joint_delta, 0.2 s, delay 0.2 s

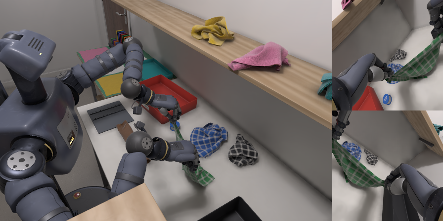R joints 71 50 -53 126 49 -82 47, 539 -159 1002, 29 4 -96, 92 28 29, 0, tips 16 47 121, 18 57 126, 4 51 124, -13 48 122, -27 50 109. L joints 111 29 -96 123 52 -90 94, 515 47 1014, 32 4 -95, -95 3 -32, 0, tips 13 -42 125, 24 -46 124, 6 -51 127, -10 -43 56, -22 -42 51. Torso joints 587. Base. Camera 425 -609 1588, 7 78 -62, 100 -8 1

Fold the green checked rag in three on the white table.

R460477551499487472474500t504525486i502479491m500494497r500500500l500500500 L501501501500501500499501t507460480i493515492m498519488r500500500l501500499 T499
